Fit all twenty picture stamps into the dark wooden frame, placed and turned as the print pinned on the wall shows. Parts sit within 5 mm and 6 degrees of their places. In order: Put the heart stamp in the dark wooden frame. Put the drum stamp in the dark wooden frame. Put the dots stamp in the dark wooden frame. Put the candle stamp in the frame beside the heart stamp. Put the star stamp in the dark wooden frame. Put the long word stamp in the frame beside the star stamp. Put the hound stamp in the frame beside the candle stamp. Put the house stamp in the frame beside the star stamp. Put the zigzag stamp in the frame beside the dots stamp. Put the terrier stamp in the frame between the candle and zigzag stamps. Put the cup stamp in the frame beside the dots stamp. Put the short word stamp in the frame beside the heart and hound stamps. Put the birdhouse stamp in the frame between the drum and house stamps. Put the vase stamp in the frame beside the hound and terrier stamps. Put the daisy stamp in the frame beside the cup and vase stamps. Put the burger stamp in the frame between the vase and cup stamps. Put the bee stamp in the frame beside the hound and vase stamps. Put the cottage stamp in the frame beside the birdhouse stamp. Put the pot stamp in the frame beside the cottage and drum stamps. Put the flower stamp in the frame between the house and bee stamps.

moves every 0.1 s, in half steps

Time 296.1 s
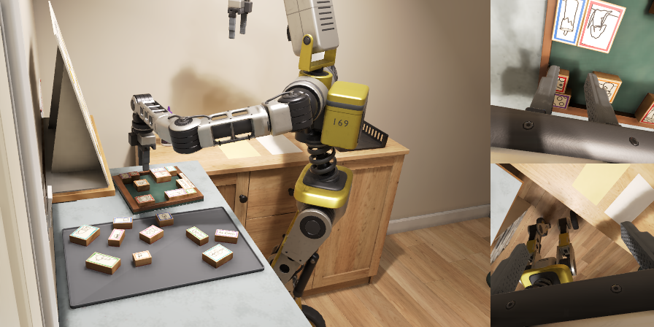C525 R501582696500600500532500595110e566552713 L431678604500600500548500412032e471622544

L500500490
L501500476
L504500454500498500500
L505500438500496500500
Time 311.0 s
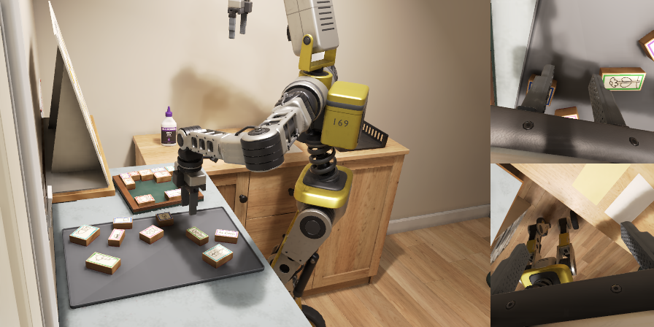C525 R501582696500600500532500595110e566552713 L477678539500600500543501410043e518605486

L603510432498576500500e613432477
L597512439498572498500e604442492
L578512453500558498500e579446503
L552510468500540500500e552460507
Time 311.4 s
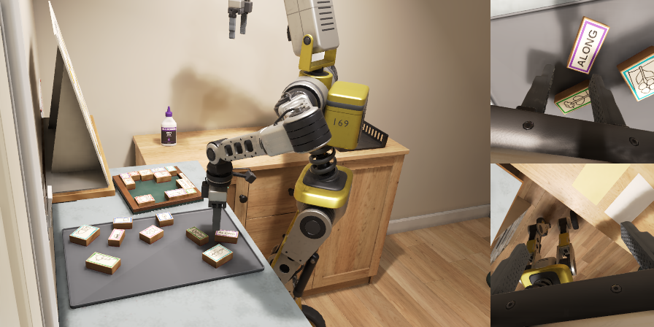C525 R501582696500600500532500595110e566552713 L496681527500600500496500400043e541591484

L528506484500522500500
L511502494
hold
hold
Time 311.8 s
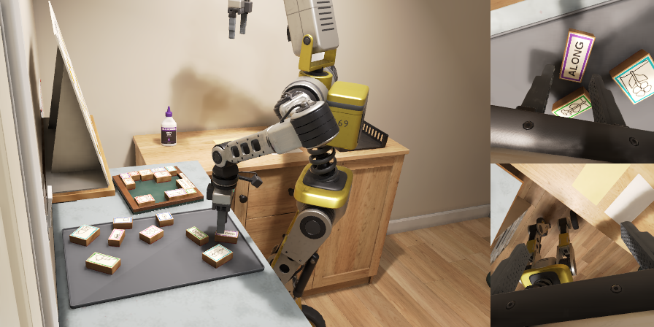C525 R501582696500600500532500595110e566552713 L499681526500600500490500401043e544588485

L498512500
L498524500
L498528500
L500524500
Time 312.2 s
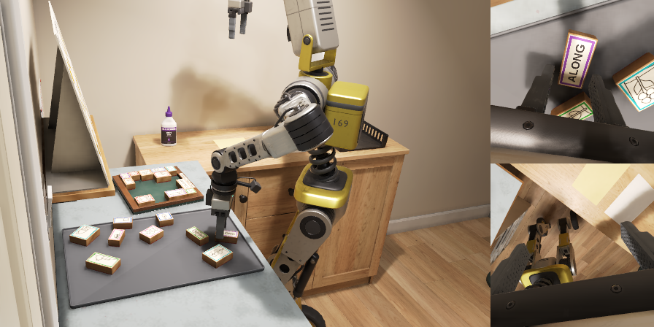C525 R501582696500600500532500595110e566552713 L498686526500600500490500401043e541589484

L500514500
hold
hold
L500500500500500500478
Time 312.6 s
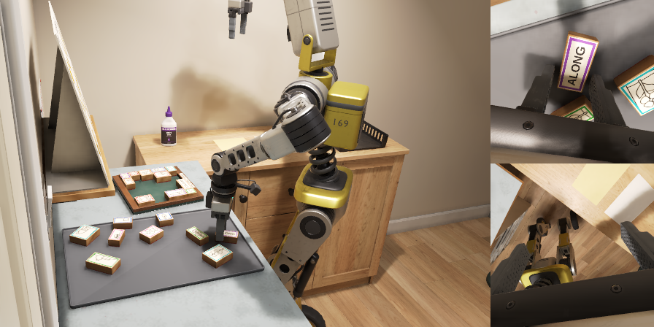C525 R501582696500600500532500595110e566552713 L498687526500600500490500400042e540590484

hold
hold
hold
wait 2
L500482500
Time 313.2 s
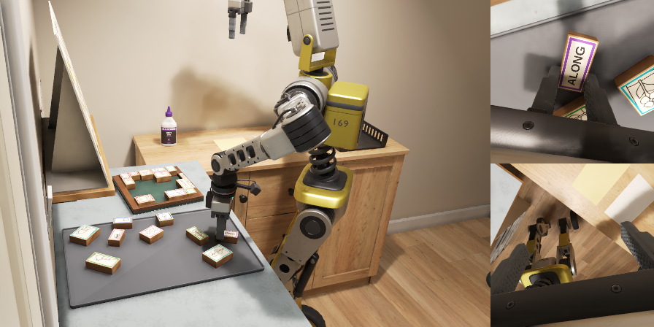C525 R501582696500600500532500595110e566552713 L498687526500600500490500400030e540590484

L498466500
L496462501498496500500
L488466508500490500500
L465474521500474500500
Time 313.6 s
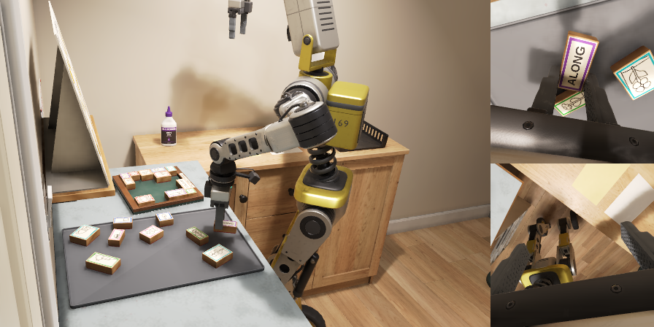C525 R501582696500600500532500595110e566552713 L496679527500600500497500400030e543588484

L439482534500454500500
L417492554500436498500
L405498570500424500500
L407500582500418500500
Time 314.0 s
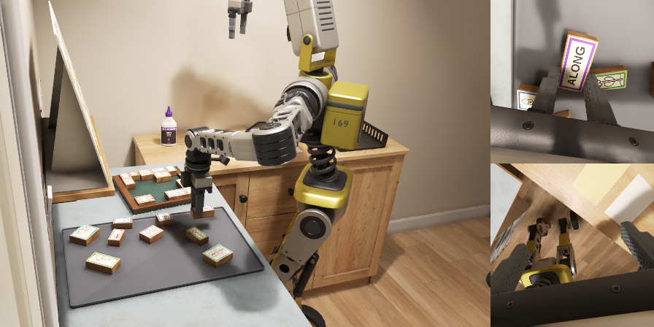C525 R501582696500600500532500595110e566552713 L478677540501600500545500411030e524601485

L415500590500416502500
L424500598500416502500e388566556
L432500606500416502500e393556569
L443500613500418502500e401548579
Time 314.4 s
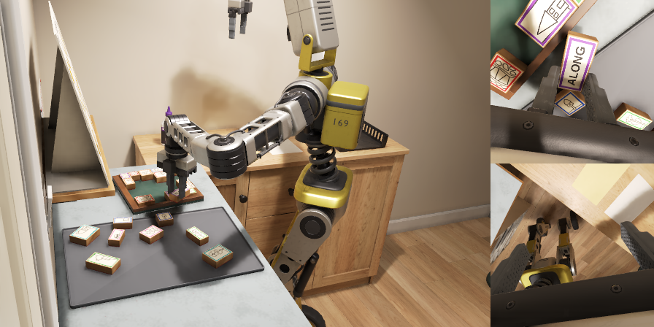C525 R501582696500600500532500595110e566552713 L462677562501600499590499455030e499616497

L456500617502418500500
L470500620502416500500
L484500621500416502500
L499504616500422502500
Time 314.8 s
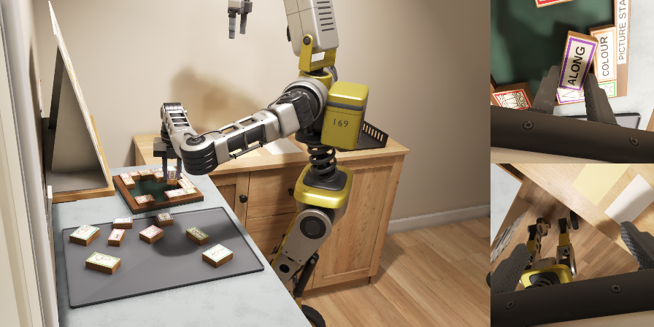C525 R501582696500600500532500595110e566552713 L456677589500600499599500516030e482624518

L510506604502430502500
L513506574502450500500
L511506543500468500500
L506506520500484500500
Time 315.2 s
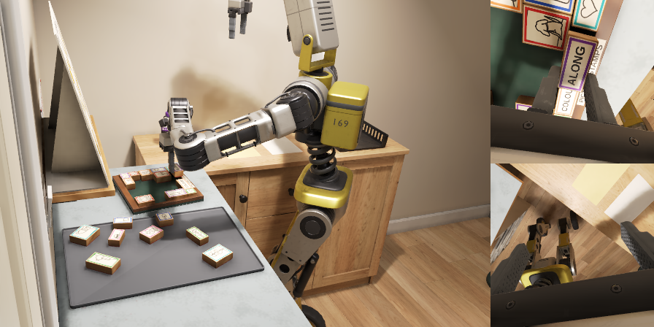C525 R501582696500600500532500595110e566552713 L459679603500600499588500548030e476629533

L503504507
L500502500
hold
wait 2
L500502500
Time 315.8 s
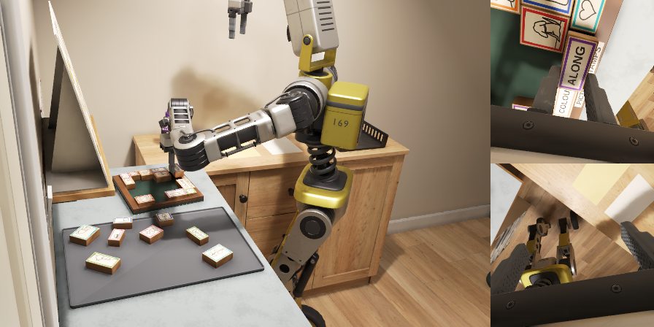C525 R501582696500600500532500595110e566552713 L459679603500600500587500549030e476630533

L500506498
L502514498
L502520500
L500522502
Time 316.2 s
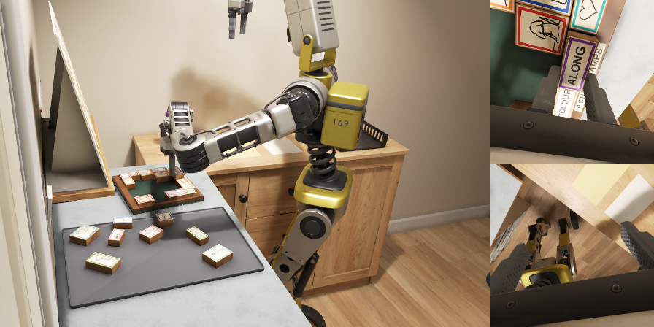C525 R501582696500600500532500595110e566552713 L459682603500600500587500549030e477631533

L500522502
L500518500
L500512500
hold
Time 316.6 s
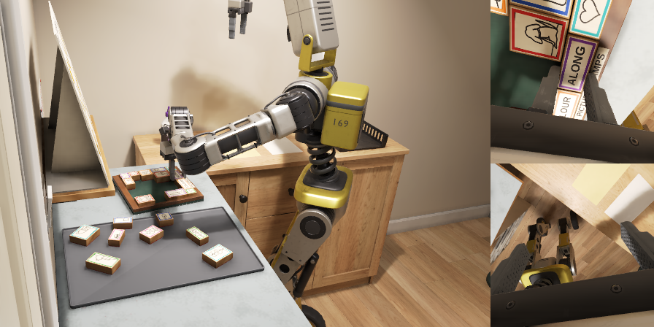C525 R501582696500600500532500595110e566552713 L459686603500600500587500549030e477632533

hold
hold
L500500500500500500510
L500500500500500500509
hold
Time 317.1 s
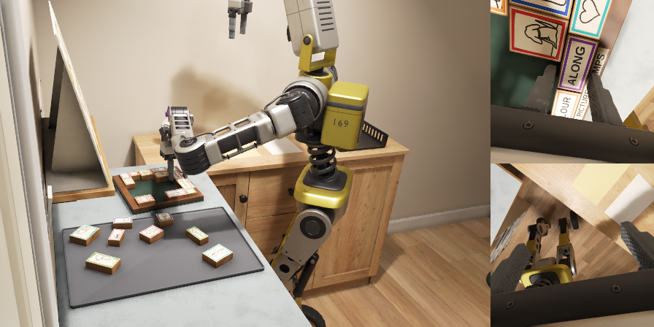C525 R501582696500600500532500595110e566552713 L459686603500600500587500549039e477632533

hold
L500492500
L500480500
L500472492
L500470480
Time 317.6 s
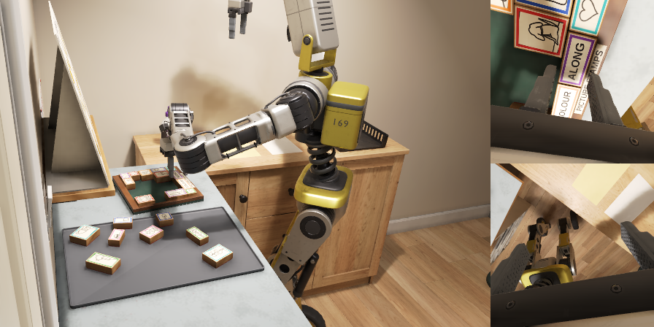C525 R501582696500600500532500595110e566552713 L459682602500600500587500549039e477631533

L498474454500502500515
L496482421
L498490393500504500500
L498496377500506500500
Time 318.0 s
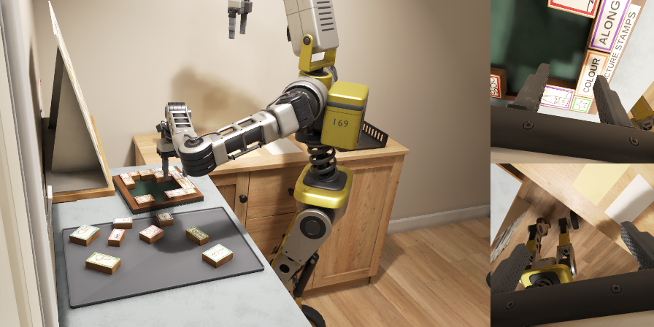C525 R501582696500600500532500595110e566552713 L459678586500600500588500547054e482626518

L497502371
L496508368500504498500
L497510372500506498500
L497512381500504500500
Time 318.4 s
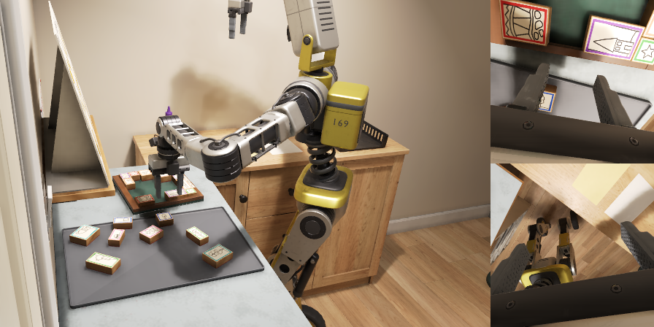C525 R501582696500600500532500595110e566552713 L458679558500600500590499543054e498618498

L498512403
L497508436500502500500
L499506467
L499502487
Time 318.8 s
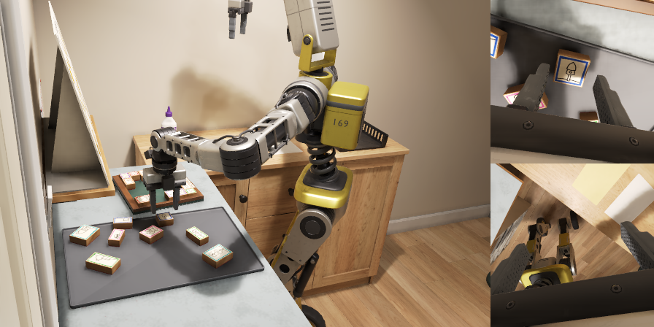C525 R501582696500600500532500595110e566552713 L457681542500600501591500542054e507613492

hold
hold
hold
L502512502
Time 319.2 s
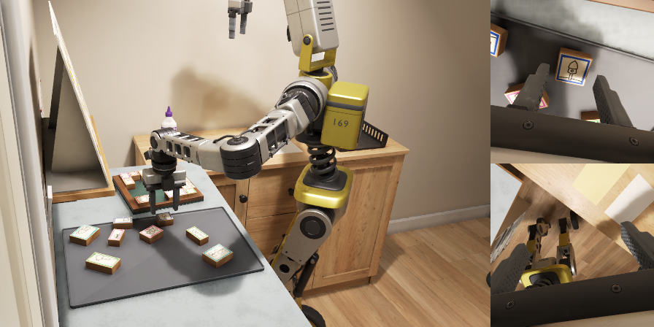C525 R501582696500600500532500595110e566552713 L457681542500600500591500542054e507613492

L502526500
L500528500
L500524500
L500514500
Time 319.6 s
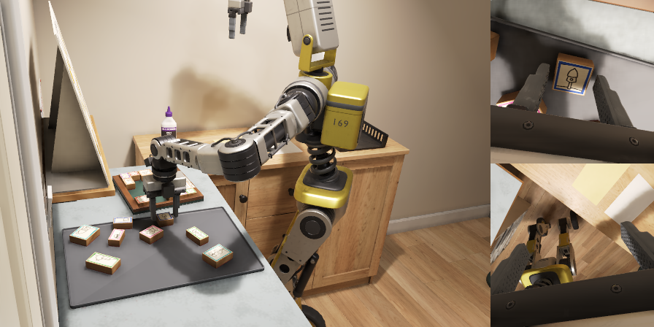C525 R501582696500600500532500595110e566552713 L457687542500600500591500542054e506614492

hold
hold
L500500500500500500478
hold
hold
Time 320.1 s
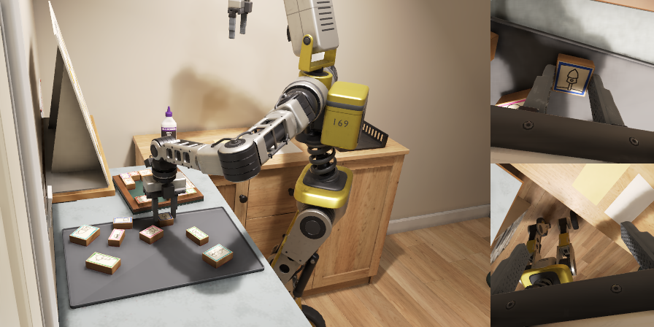C525 R501582696500600500532500595110e566552713 L457687542500600500591500542041e506614492

hold
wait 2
L500482500
L500466500
L500460502498496500500
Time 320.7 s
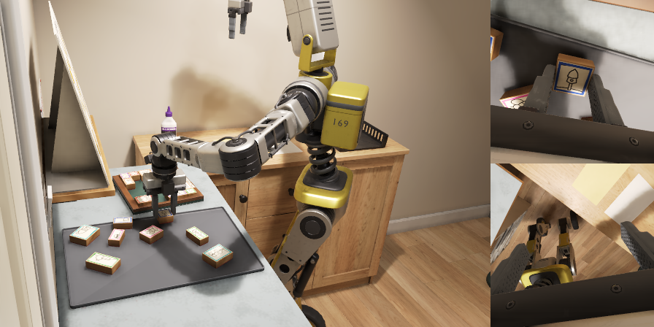C525 R501582696500600500532500595110e566552713 L457683542500600500591500542040e507613492

L498464508498490500500
L494474517500472500500
L492482529500452500500
L487492540500432500500e469510520
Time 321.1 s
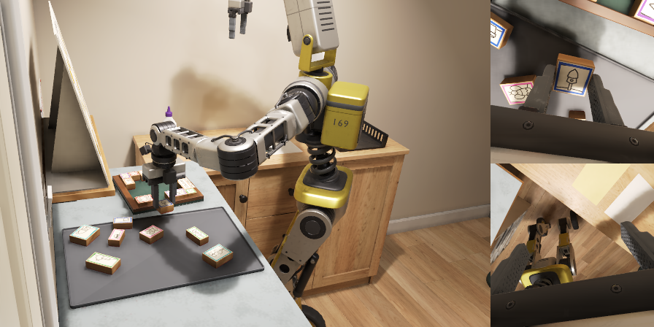C525 R501582696500600500532500595110e566552713 L456677546500600500580500560040e505614493

L486498548500418500500
L485500550500412500500
L485500550500412502500
L485500552500412502500
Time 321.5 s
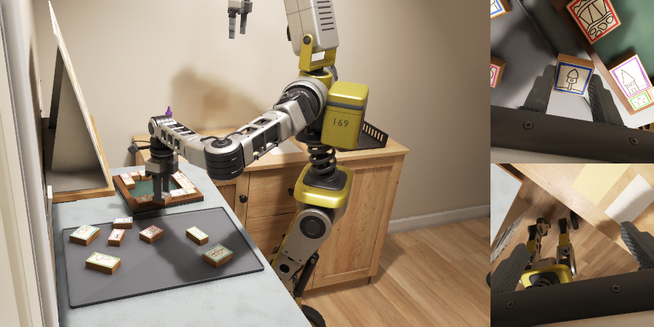C525 R501582696500600500532500595110e566552713 L453677557500600500527500596040e497618500

L485502552500412500500
L486504548500416500500
L487504542500426500500
L491506531502446500500
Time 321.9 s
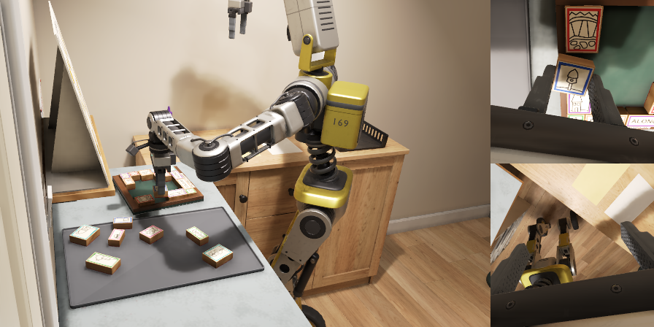C525 R501582696500600500532500595110e566552713 L450678567500600500466501594040e490623507

L494508517502466500500
L498506508500484500500
L500504502
hold
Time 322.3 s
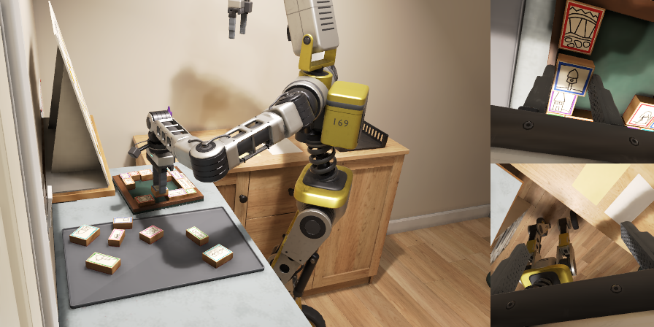C525 R501582696500600500532500595110e566552713 L449679570500600500452500588040e489624509

hold
hold
L500502500
L500506500
L500512500
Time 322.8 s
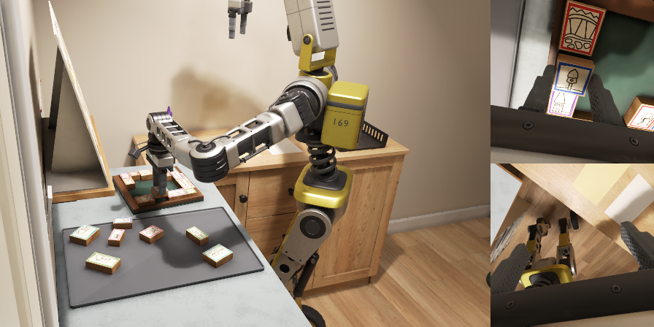C525 R501582696500600500532500595110e566552713 L449680570500600500452500588040e489625509

L500518500
L500522498
L500522498
L500518498
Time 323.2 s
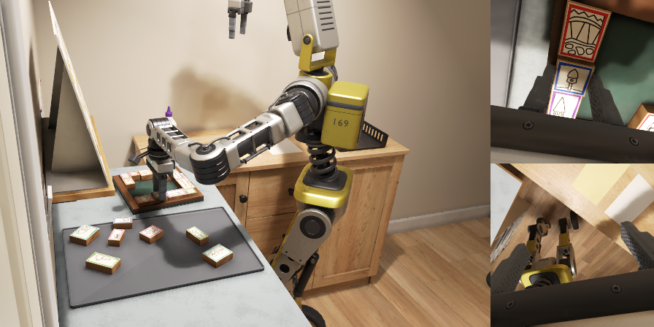C525 R501582696500600500532500595110e566552713 L449685569500600500452500588040e489626509

L500512500
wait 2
L500500500
hold
L500500500500500500510
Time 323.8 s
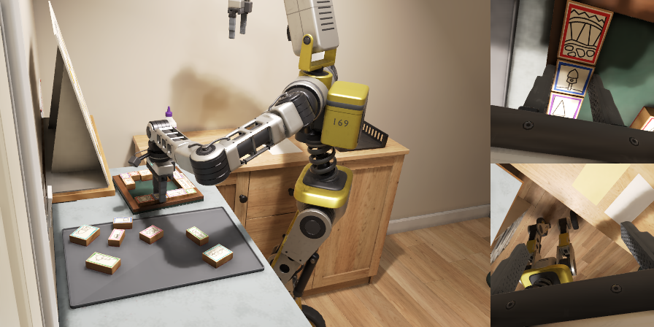C525 R501582696500600500532500595110e566552713 L449686569500600500452500588040e489626509

L500500500500500500509
hold
hold
L500498500
L500486500
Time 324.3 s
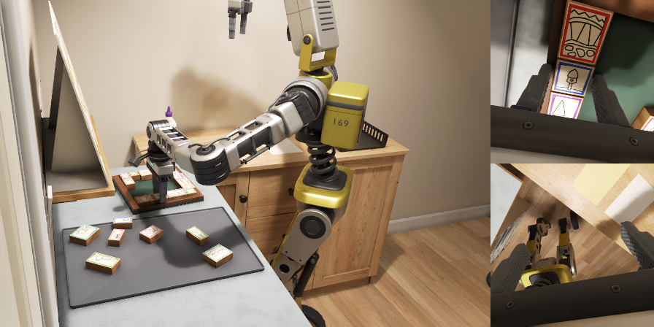C525 R501582696500600500532500595110e566552713 L449686569500600500452500588049e489626509

L498472498
L497468487500502502500
L496470472497508503504
L487476444496516507500
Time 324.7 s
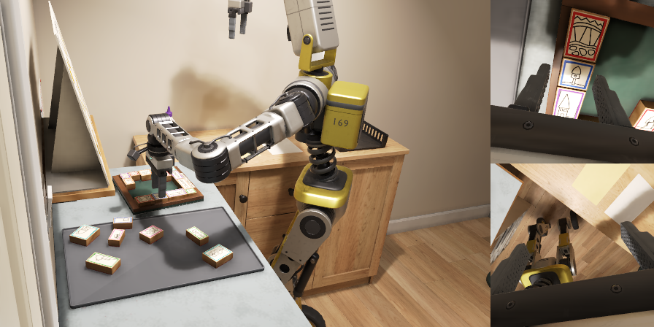C525 R501582696500600500532500595110e566552713 L449679566499600499454500589053e490624507

L479484416496524509500
L476494393495530513500
L474498384495532515500
L473500380495534515500
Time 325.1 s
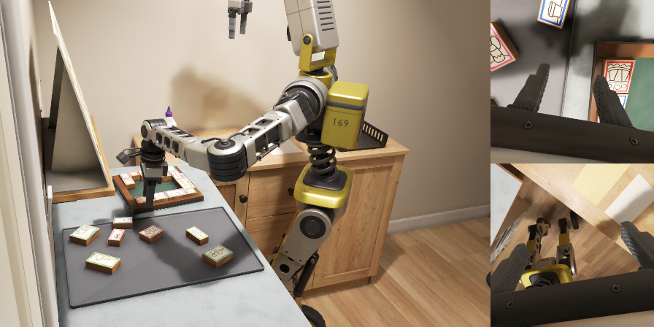C525 R501582696500600500532500595110e566552713 L443677544489599497474500597053e501616496

L473500380497534516500
L473500380499534516500
L473500380499534516500
L473504380499534516500
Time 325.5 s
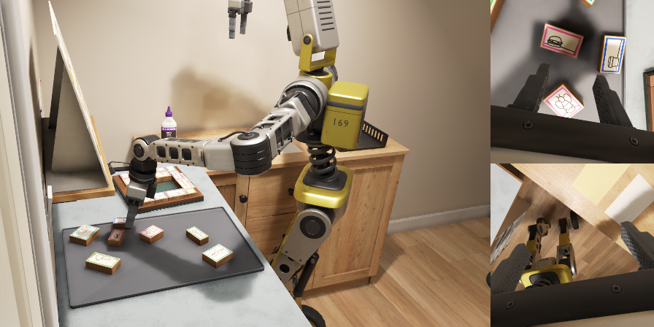C525 R501582696500600500532500595110e566552713 L437677518477597500500500600053e514608488

L472508382501536516500
L475510388501534516500
L479512399501528515500
L483508427502522511500
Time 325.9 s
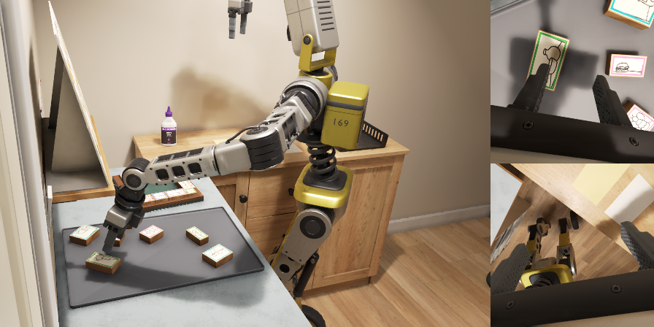C525 R501582696500600500532500595110e566552713 L431679493466594508523500597053e518604487

L489506457501514506500
L496504481
hold
L500500502500502500500
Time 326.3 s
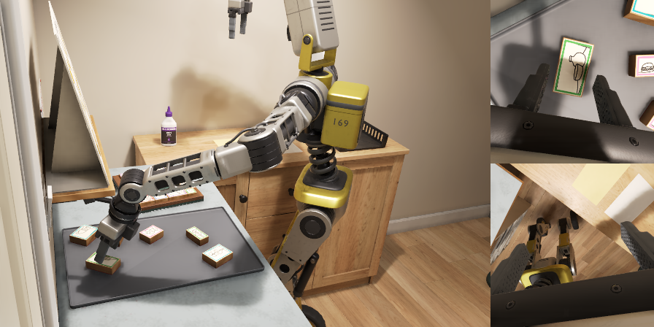C525 R501582696500600500532500595110e566552713 L430680487464593511529500596053e517605487

hold
hold
L500512500
L502526500
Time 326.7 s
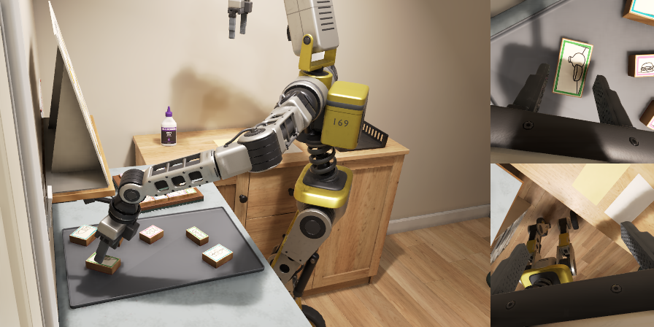C525 R501582696500600500532500595110e566552713 L430681487464593511530500595053e517605487

L502530500
L500524500
L500514500
hold
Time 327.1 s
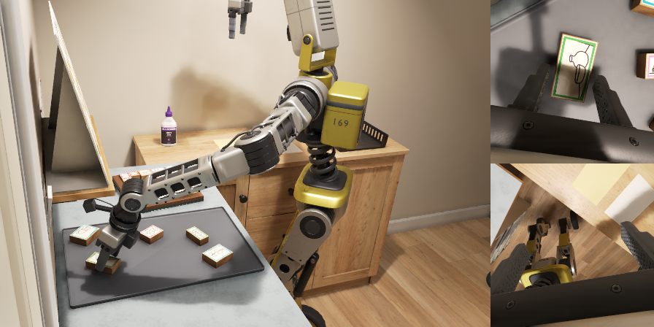C525 R501582696500600500532500595110e566552713 L430686487464593511530500595053e516607488

hold
L500500500500500500478
hold
hold
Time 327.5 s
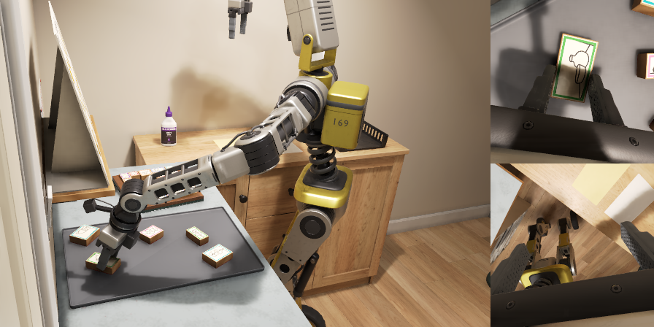C525 R501582696500600500532500595110e566552713 L430686487464593511530500595040e516607488

hold
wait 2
L500482500
L500466502
L501460506
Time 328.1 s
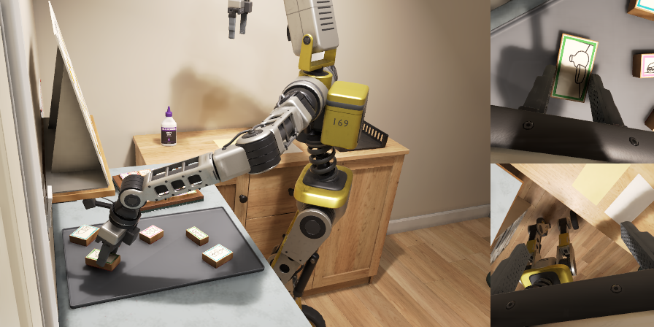C525 R501582696500600500532500595110e566552713 L430683487464593511530500595040e517606487

L502464517500502500500
L504472546500510500500
L506480577500516500500
L507490608500522500500
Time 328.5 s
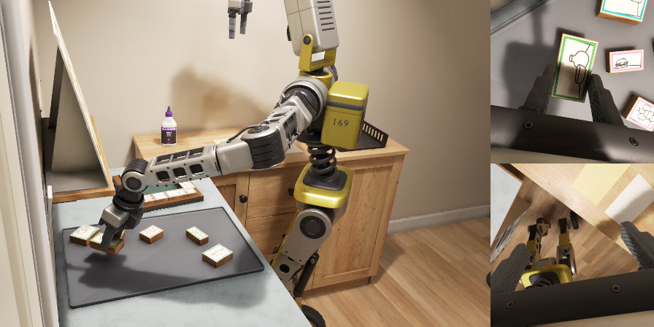C525 R501582696500600500532500595110e566552713 L431676497465593513536500593040e519603486

L509496629500528500500
L511502639500530500500
L511502639502530500500
L511500639502530498500
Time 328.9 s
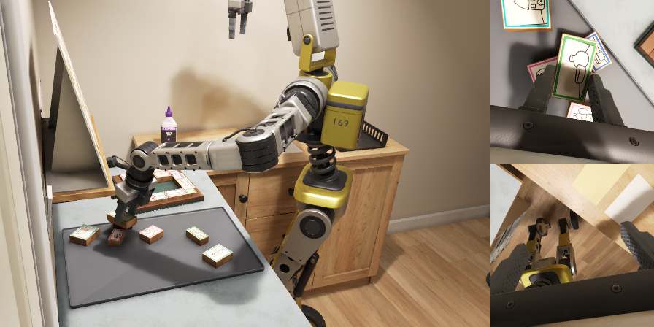C525 R501582696500600500532500595110e566552713 L433676527469593520556501583040e515607488

L509498639500528500500e453534520
L509500639500528500500e444536531
L509498639502530500500e438538540
L513502638502530498500e437542548
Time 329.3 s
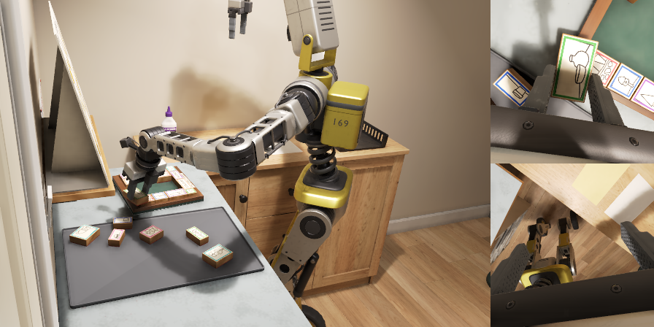C525 R501582696500600500532500595110e566552713 L436676558474593527573500569040e503615495

L512502636500528500500e432536557
L509502629500526500500e435536564
L508504616502524500500e443530563
L507506583502518500500e461522549
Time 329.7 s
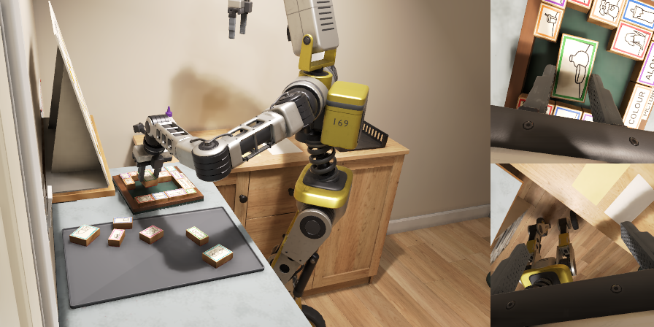C525 R501582696500600500532500595110e566552713 L438677586481593532585500552040e489623508

L504508550500510500500
L503506523500506500500
L501502506
hold
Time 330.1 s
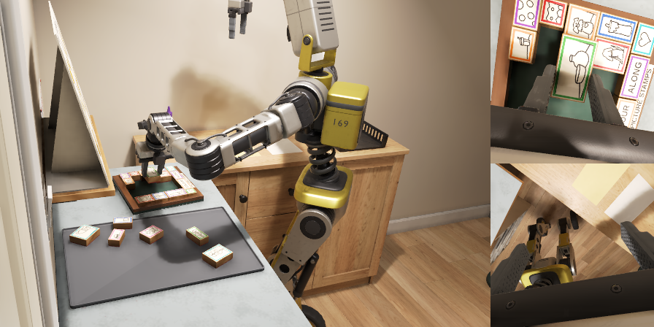C525 R501582696500600500532500595110e566552713 L439678593482593533588500547040e486625513

hold
L500504498500498500500
L501508496
L500514498
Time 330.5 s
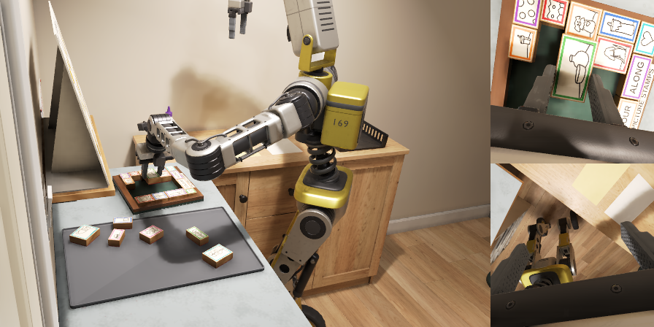C525 R501582696500600500532500595110e566552713 L439679592482593533588500548040e486625513

L500520500
L500524502
L501522504
L501516504
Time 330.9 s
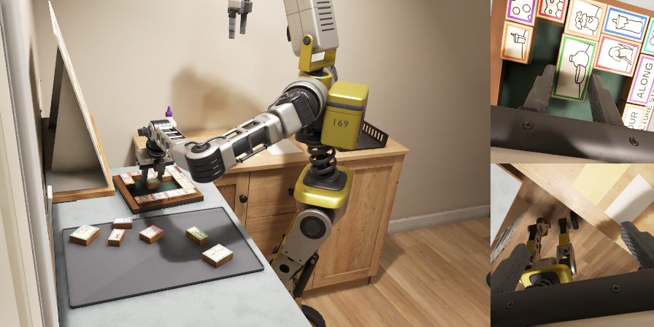C525 R501582696500600500532500595110e566552713 L439684593482593533588500548040e486627513

L500510500
L500506500
hold
hold
L500500500500500500510
